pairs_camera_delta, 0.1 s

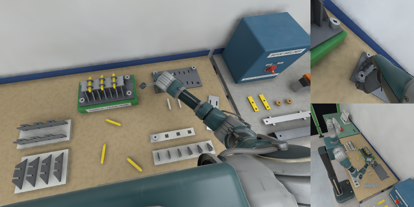R 18 -96 839, 3 44 90, -19 -88 44, 37, tips 14 20 124, 23 72 125, 6 73 125, -10 41 60, -22 41 54. Base. Head -10 64. Camera 742, 0 -44 -90

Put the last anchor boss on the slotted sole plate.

position x=+1 y=-1 z=-2 grip=+1 thumb thumb_x=+1 thumb_y=+0 thumb_z=+0 index index_x=+0 index_y=+0 index_z=+0 middle middle_x=+0 middle_y=+0 middle_z=+0 ring ring_x=+1 ring_y=-2 ring_z=+4 little little_x=+1 little_y=-1 little_z=+3 | base forward=+0 left=+0 turn_left=+0.0 | head pan=+0.0 tilt=-0.1
